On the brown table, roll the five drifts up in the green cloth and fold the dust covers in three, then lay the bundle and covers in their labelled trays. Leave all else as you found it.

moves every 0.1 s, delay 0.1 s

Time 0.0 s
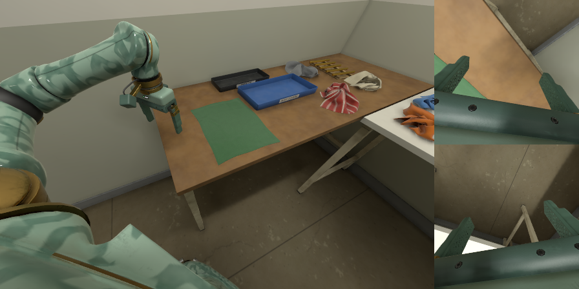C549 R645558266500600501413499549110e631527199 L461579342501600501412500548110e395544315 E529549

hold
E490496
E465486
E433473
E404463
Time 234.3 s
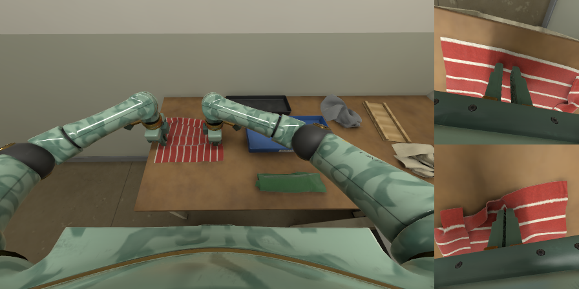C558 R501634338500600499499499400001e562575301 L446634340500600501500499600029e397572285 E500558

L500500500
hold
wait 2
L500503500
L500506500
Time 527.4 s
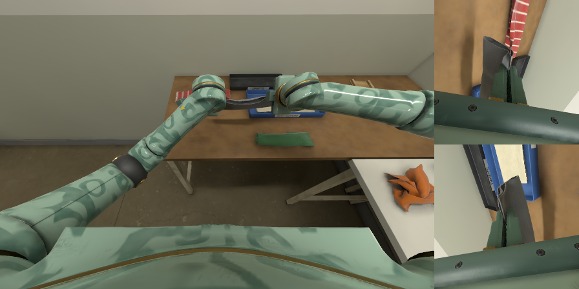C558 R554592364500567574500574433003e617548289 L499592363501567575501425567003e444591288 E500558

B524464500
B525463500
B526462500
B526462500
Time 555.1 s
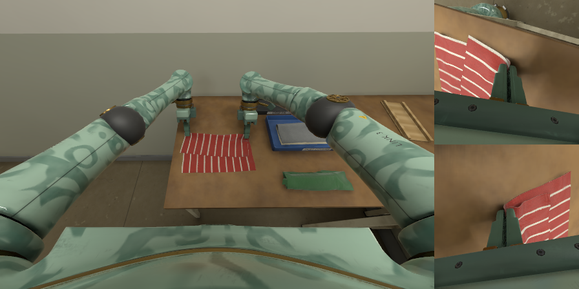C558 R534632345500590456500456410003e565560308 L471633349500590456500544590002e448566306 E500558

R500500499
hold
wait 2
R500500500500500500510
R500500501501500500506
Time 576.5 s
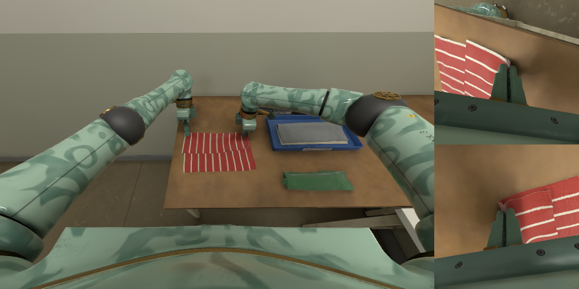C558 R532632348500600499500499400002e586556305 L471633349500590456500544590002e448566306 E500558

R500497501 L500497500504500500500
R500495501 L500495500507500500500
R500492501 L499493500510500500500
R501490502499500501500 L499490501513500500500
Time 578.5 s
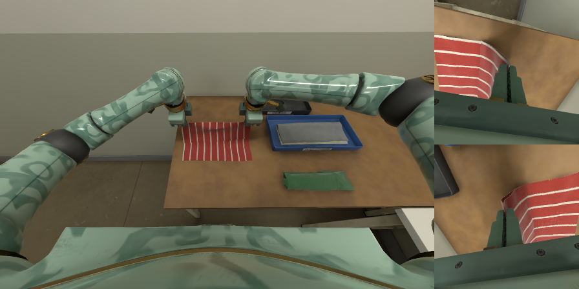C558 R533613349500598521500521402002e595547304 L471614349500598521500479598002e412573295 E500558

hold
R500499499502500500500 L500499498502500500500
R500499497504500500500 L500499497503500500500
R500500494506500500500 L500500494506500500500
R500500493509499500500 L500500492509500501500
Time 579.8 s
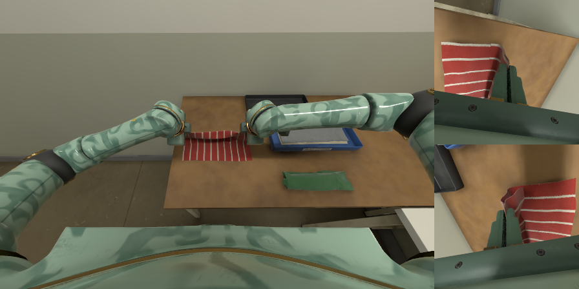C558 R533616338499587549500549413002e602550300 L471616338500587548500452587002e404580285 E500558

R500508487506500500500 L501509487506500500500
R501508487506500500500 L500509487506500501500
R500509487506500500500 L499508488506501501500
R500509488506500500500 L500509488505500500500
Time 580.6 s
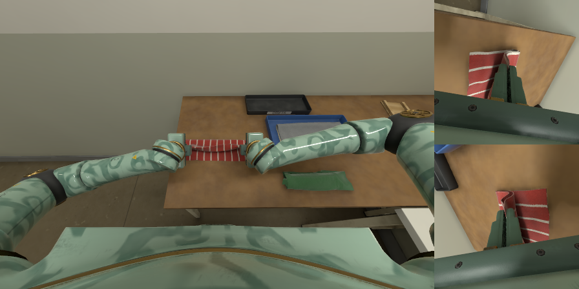C558 R533624328499578563500563422002e603561296 L471624328499578563500437578002e401587275 E500558

R500510491505500500500 L500509492505500500500
R500508492504500500500 L500508493505500500500
R499507493504500500500 L500508493504500500500
R499507494503500500500 L500507494503500500500
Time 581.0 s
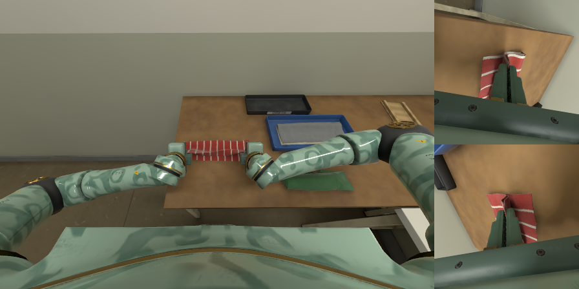C558 R533628324500573568500568427002e602567294 L471628324499573569500431573002e400589271 E500558

R500506496503500500500 L500506495503500500500
R500505497 L500505496
R500503497502500500500 L500503497501500500500
R500502498 L500502499501500500500
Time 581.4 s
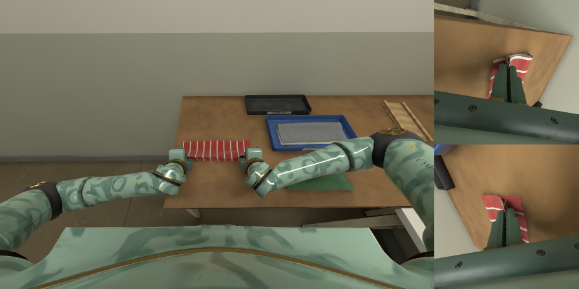C558 R533631322500570571500571430002e601570293 L471631322499570571500429570002e399591269 E500558

hold
hold
hold
L500499499
R501499498e499497502 L500499498
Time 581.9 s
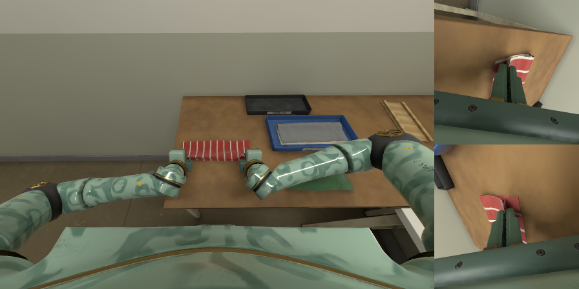C558 R533632322500569572500572431002e601571292 L471632322499570572500428570002e399591268 E500558

R501499497e499498502 L499500497
R500499496500500500510 L499500497500501500510
R500499496499500500507 L500499497500501499507
R500498496500500500503 L500498496500500500503
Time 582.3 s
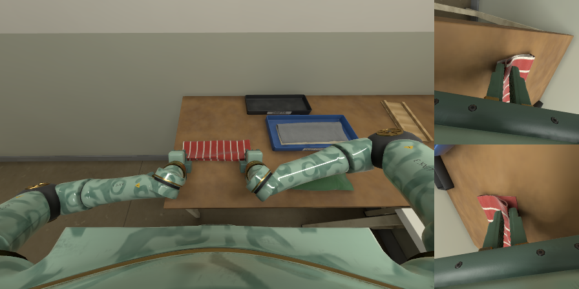C558 R533631320500570572500572430012e601570293 L471632321500570572500428570011e399591268 E500558

R500497494500500500500 L500497494
R500496491499500500500 L500495492499500500500
R500494489498500500500 L500494489
R499492487498500500506 L500493487498500500506
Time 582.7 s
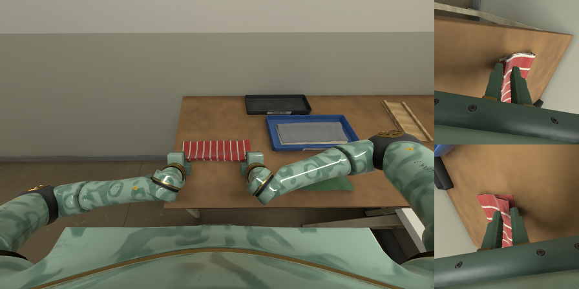C558 R533630317500571571500571429013e601571292 L470630318500570571500429570013e399591267 E500558

R500488492497500499500 L501488491497500500500
R500484498496500499508 L501483498496500500509
R500480506495500500500e503483507 L500480506495500500500
R500477512494500500508 L500478512494500500507
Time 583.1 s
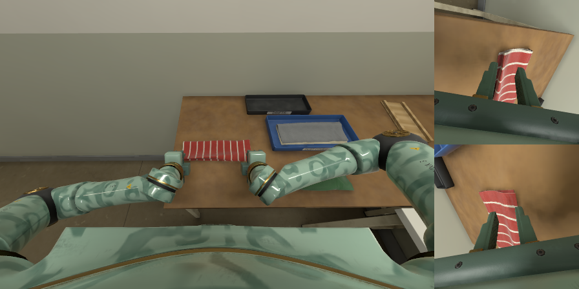C558 R533624315500574567501567426027e602570292 L471624315500574567500433574028e399592266 E500558

R499478518495500500500 L501478518495500500500
R499482524497501500507 L503481524497500500507
R498486533 L504486532500499500500
R497490538502500500506 L505490538502499500506
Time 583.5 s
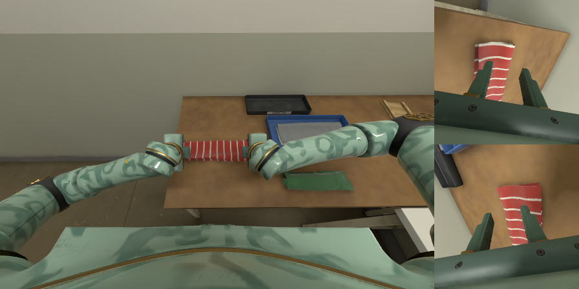C558 R533615324500578562500562422042e603561295 L471616325500578563500437578042e402590272 E500558

R496492541503500500500 L506492540503500500500
R496492540503500500505e495489508 L506492539503500500505
R497492535503499500500 L505493534503500500500e508490518
R498494529 L505494529
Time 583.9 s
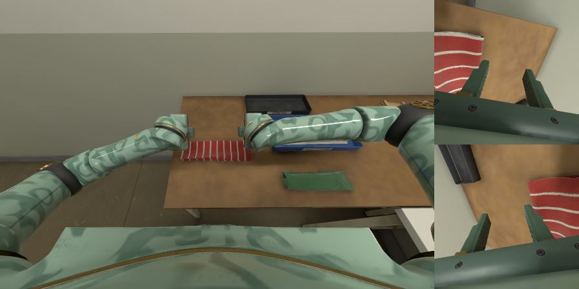C558 R531612342500576565500565424053e601556299 L474612342500576565500435576053e407587281 E500558

R499496520502500501500 L503495520502500500500
R499497511 L502497511
R499498504 L501498504
hold
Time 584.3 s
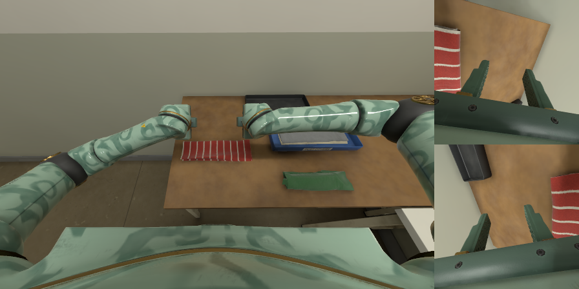C558 R530610350500575567500567425053e600554300 L475610350499575567500433575053e409584286 E500558

L500499500
hold
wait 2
B497500500
B487499500
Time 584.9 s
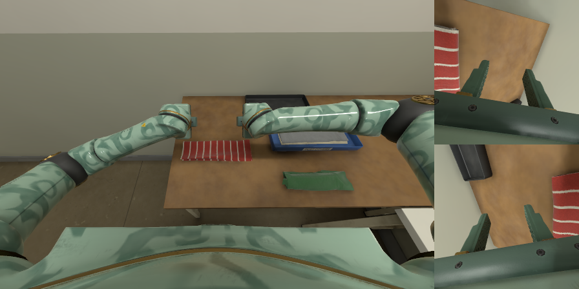C558 R530610350499575567500567425053e600554300 L475610350500574567500433574053e409584286 E500558

B474498500
B462497501
B452497501
B444496501
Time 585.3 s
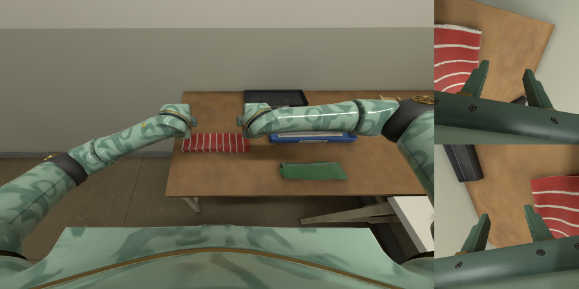C558 R530610350499575567500567425053e600554302 L475610350500574567500433574053e409584288 E500558

R500499499 B441496500
B440496500
B442496501
B448496501
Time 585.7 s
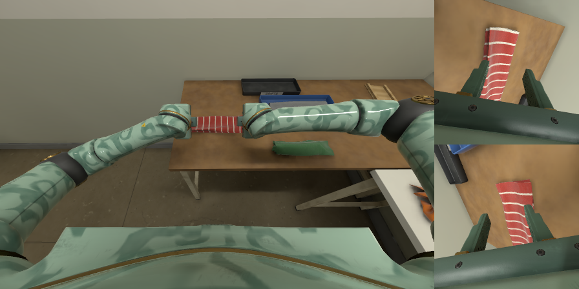C558 R530610350499574567500567426053e600554303 L475610350500574567500433574053e409584289 E500558

B457497501
B468498500
B481499500
hold
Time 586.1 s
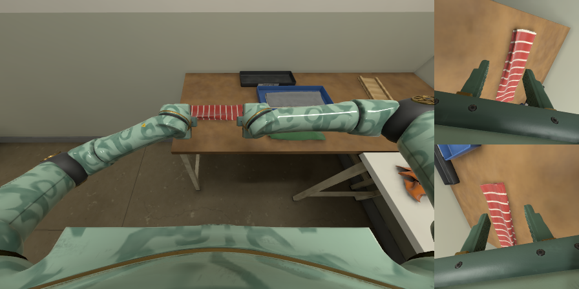C558 R530610350499574567500567426053e600555302 L475610350500574567500433574053e409584287 E500558

hold
hold
hold
hold
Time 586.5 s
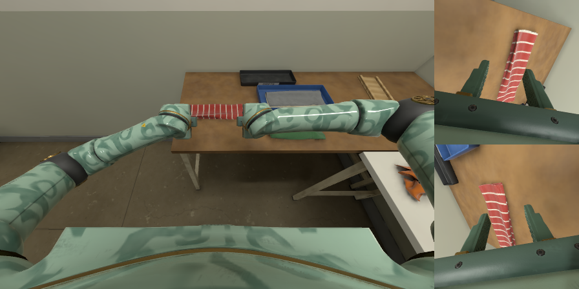C558 R530610350500575567500567425053e600554300 L475610350500574567500433574053e409584285 E500558

hold
hold
R500500505 L499500505
R499501511 L499501512
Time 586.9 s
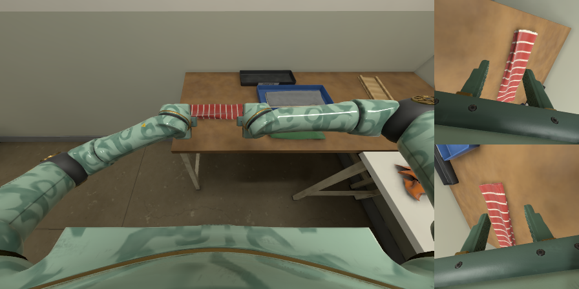C558 R530610350500575567500567425053e600554300 L475610350500574567500433574053e409584286 E500558

R498503522501500500500 L498503523501500500500
R497504533502500500500 L497505533502500500500
R496505541502500500500 L496506541502500500500
R496506546502500500500 L496506546502501499500
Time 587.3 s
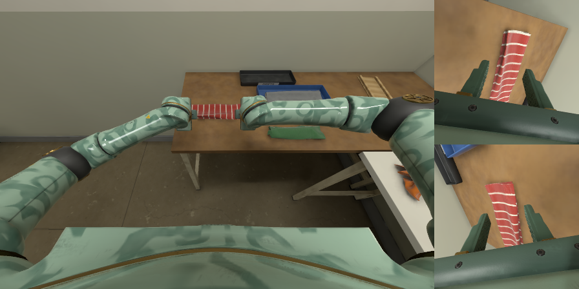C558 R529612362500573568500568427053e597555302 L474612362499573568500432573053e411582288 E500558

R496506548503500500500e476500510 L495506549503501499500
R496506548503500500500 L496507548503500500500
R497507542503500500500 L497509542502500500500
R499510535 L498510535502500500500
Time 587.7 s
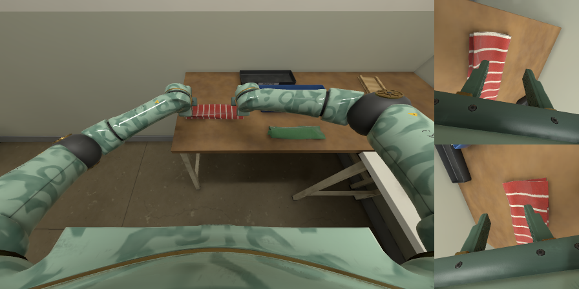C558 R528615383500571570500570429053e586555305 L473616383500571570500430571053e418577295 E500558

R500512527502500500500 L499511528502500500500
R500513521 L499513521502500500500
R500513513 L500513513
R499512507 L500513507
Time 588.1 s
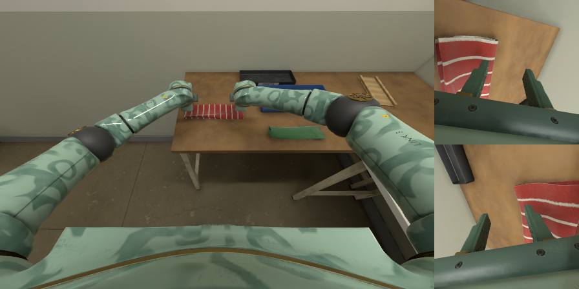C558 R528621395501570571500571430053e576559307 L472621395500570572500428570053e426575299 E500558

R499510503 L500511503
R500509501 L500509501
R500506500 L501506500
R500504500 L500504500
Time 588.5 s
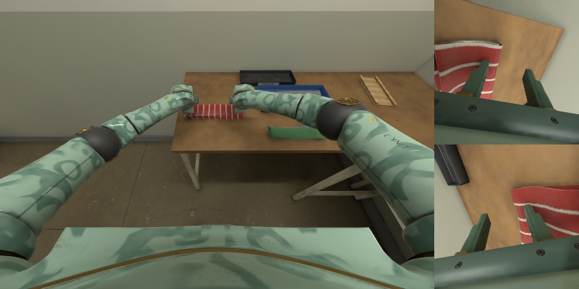C558 R527626396500570572500572430053e572561307 L472626396500570572500428570053e429576299 E500558

hold
hold
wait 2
R500500501 L500500500
L500501501
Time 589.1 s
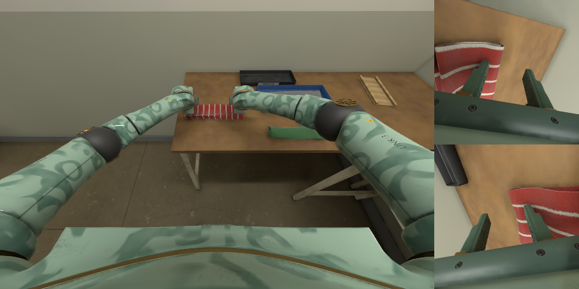C558 R527626396501570572500572430053e572562307 L472627397500570572500428570053e430576299 E500558

R500501500
R500501501 L500500501
R500501501 L500501501
hold
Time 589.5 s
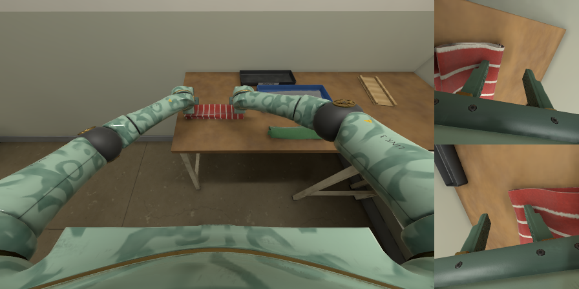C558 R527627397501570572500572430053e571562307 L472627397500570572500428570053e430576300 E500558

R500500501 L500501500
R500500501 L500501501
hold
hold
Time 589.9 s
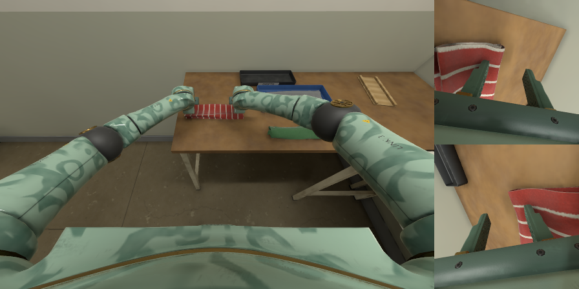C558 R527627398500570572500572430053e570562307 L472627398500570572500428570053e431576300 E500558

hold
R500501500 L500502500
R500503499 L500502499
R500503495 L499502495500500499503
R500502490500500500503 L499502490500500499503
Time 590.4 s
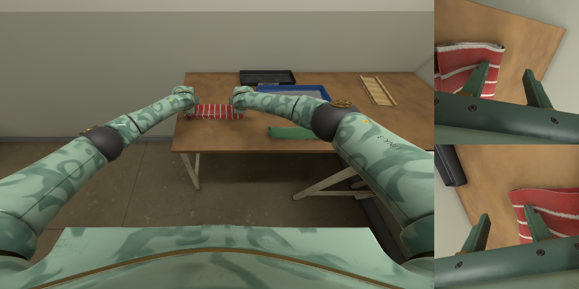C558 R527628398501570572500572430053e570563307 L472627398500570572500428570053e431576300 E500558

R500502485500500500503 L500503484
R500503480 L500503480
R500503477 L499503477
R500503474 L499503474
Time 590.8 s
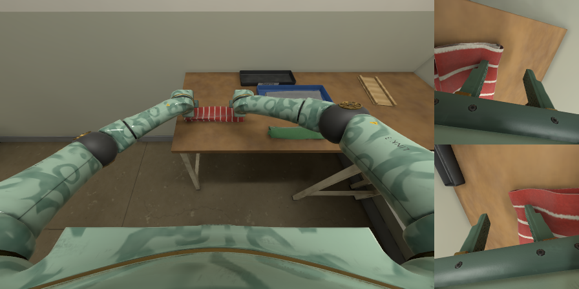C558 R527627392501569572500572431055e576563306 L472627392500569572500428569055e426579297 E500558

R500503471 L500503471
R500504469 L500503469
R500504467e517503494 L500503467
R500504467e516503493 L500503467
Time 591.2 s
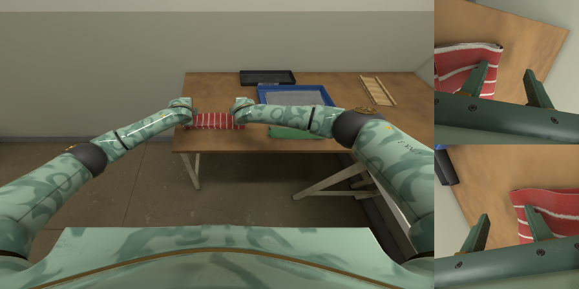C558 R527627380501569572500572431055e584565303 L472627380500569572500428569055e418583291 E500558

R500504467e514505492 L500503467
R500504466e513506492 L500503466
R500504466499500500500e512507492 L500503467499500501500
R500504468e510507492 L500503468
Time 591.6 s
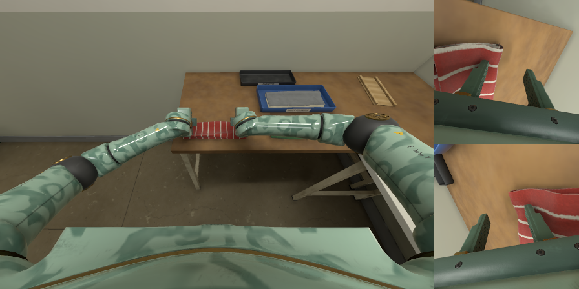C558 R527627366500569573500573431055e590567300 L472627365500569572500428569055e412587284 E500558

R501504470e509507492 L500503470
R500504472e507507493 L500502473
R500504475 L499502476
R500504478 L500503479
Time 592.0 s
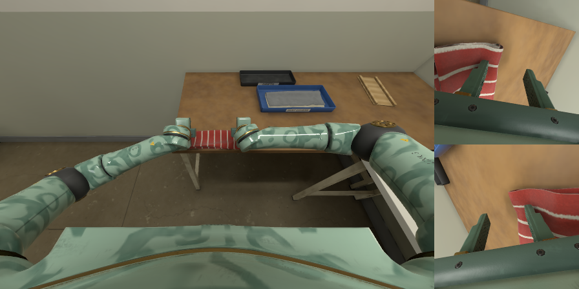C558 R527627353500569573500573431055e594569297 L472627353500569572500428569056e408590278 E500558

R500504482 L500503483
R500504487 L500502487
R500504492 L500502492
hold
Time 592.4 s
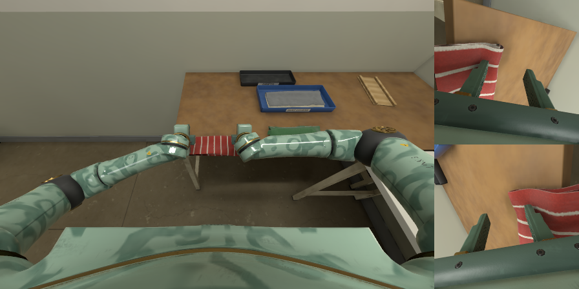C558 R527627346500569573500573431055e596572295 L472628346500569572500428569055e407592274 E500558

hold
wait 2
R500502498 L500500499500500499500
R500499497500500500500 L500498499501500499500
R501494497502500500500 L500493498502500500500
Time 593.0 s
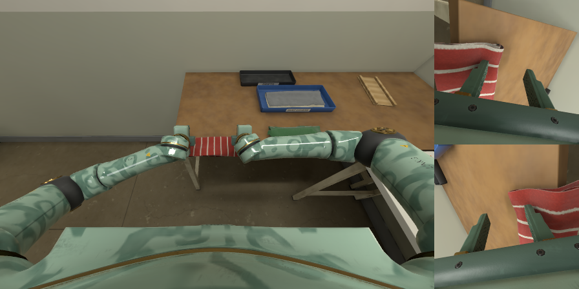C558 R527627345501569572500572431055e596572295 L472627345500569572500428569056e406592273 E500558

R501489496504500500500 L500488497504501500500e496497501
R499486490505499501500 L500486492506501500500e494498497
R499486484507499500500 L500487485507500500500e494502490
R500490477509500500500 L501491477509500500500e494505484
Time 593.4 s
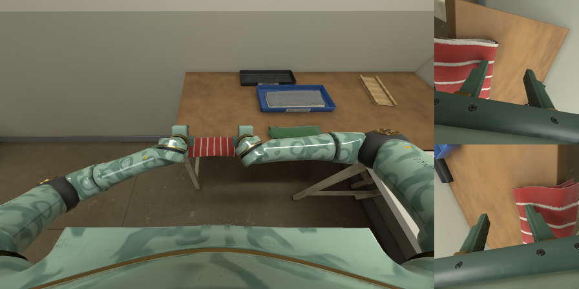C558 R527623342500565576500576435056e598572293 L472623343501565576500424565056e404592272 E500558

R500495471510500500503 L500496471510500500503
R500498469510500500500e500519486 L500498470510500500500
R499499470511500500500e498520486 L500499470510500500500
R499502472512500500500e496521484 L500502473511500500500
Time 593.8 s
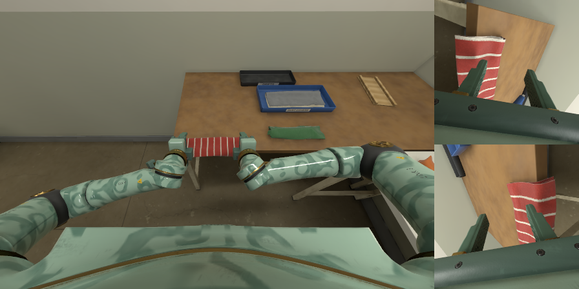C558 R527620331500554584500584446059e599579288 L472621331501553585500415553059e402595264 E500558

R500507475512500500500e495520484 L499507476512499500500
R500514483513500500500 L500513483513499500500
R500519490514500500500 L500519490514500500503
R499522493514500500503 L500522494514500500500
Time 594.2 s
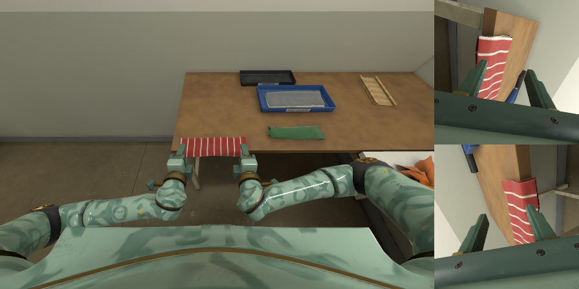C558 R527624321500538593500593462059e597587282 L472624321500537593500407537059e400597256 E500558

R500521494514500500500 L500521495514500500500
R500517501515499500500 L500517501515501500500
R500513508515499500500 L500512509516501500500
R500509512511500500500 L500508513512500500500e511504508
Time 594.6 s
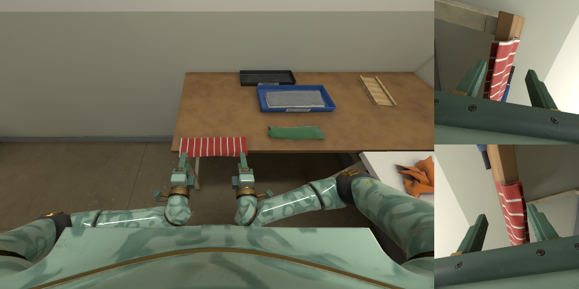C558 R527633319500516599500599484062e592594277 L472633320501516599499401516062e404601253 E500558

R499504513507500500500 L500504514507500500500
R500501513504500500500e493497507 L500501513503500500500
R500500512502500500500 L500500513502500500500
R500500511 L500500511
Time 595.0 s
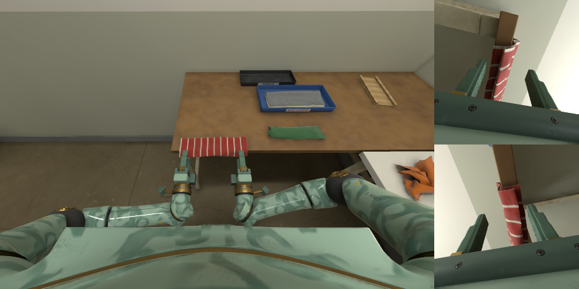C558 R527635325500502600500600498062e587595278 L472635325501502600499400502062e408602256 E500558

R500501509501500500500 L500500509501500500500
R500500506 L500500506
R500499503 L500500503
L500500501
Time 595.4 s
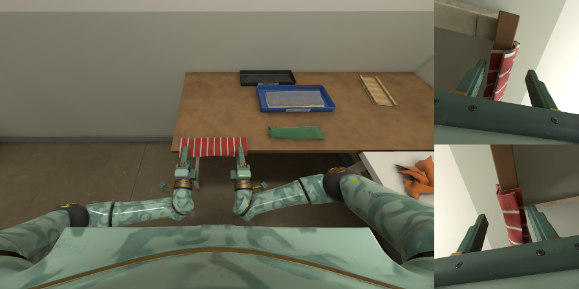C558 R527636329500501600500600499062e586594279 L472635330501500600499400500062e409602258 E500558

hold
R500500500
hold
L500499500
R500499501 L500499501500500501500
R500498502 L500499501
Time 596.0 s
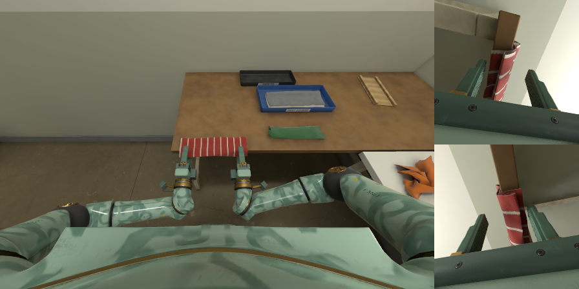C558 R527636329500501600500600499062e586594280 L472635330501501600499400501062e409602258 E500558

R500497501 L501497500501499500500
R500495500501500500500 L501496499
R500495499 L500495497
R500495497 L499495497
